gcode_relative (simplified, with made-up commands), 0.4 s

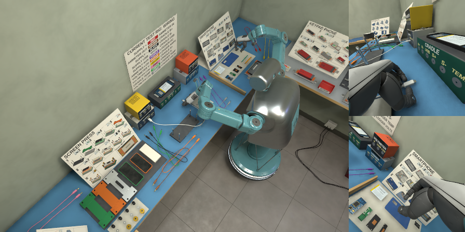R 469 -309 221, 0 4 -100, 100 -7 0, 11, tips 15 28 124, 15 65 125, 6 44 75. L 662 176 -3, 54 -2 -84, -3 -100 0, 10, tips 17 -29 106, 17 -65 108, 7 -43 74. Base. Camera 187 1122 1474, 27 -46 -85, -86 -50 -1

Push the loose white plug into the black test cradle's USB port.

T1 G91 G1 X0.0 Y0.0 Z0.0 A0.0 B0.0 C0.0 S11.4
T2 G91 G1 X0.0 Y0.0 Z0.0 A0.0 B0.0 C0.0 S2.5
T2 M100 (thumb) 0.0 -3.1 0.0
T2 M100 (index) 0.9 6.4 -0.2
